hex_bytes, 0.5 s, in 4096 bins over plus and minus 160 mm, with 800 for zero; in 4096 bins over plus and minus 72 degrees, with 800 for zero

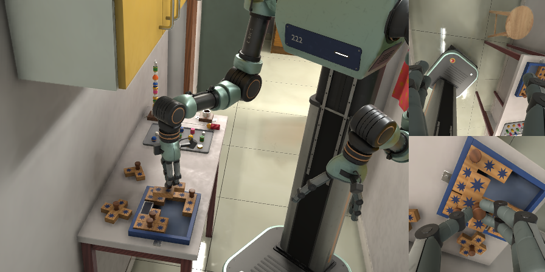R -54 852 1069, 2 100 -3, 38 -4 -93, 9, tips 0 -13 145, 12 12 146, -12 14 146. L 335 704 815, -22 97 1, -97 -22 5, 126, tips 0 75 145, 12 -74 147, -12 -74 147. Base. Camera 961, 3 54 84, 100 -6 0

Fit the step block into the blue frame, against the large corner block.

7E58729717FE7FC85FFFF800800800800800800800800800800800800800800800000800800800800800800800800800800800800
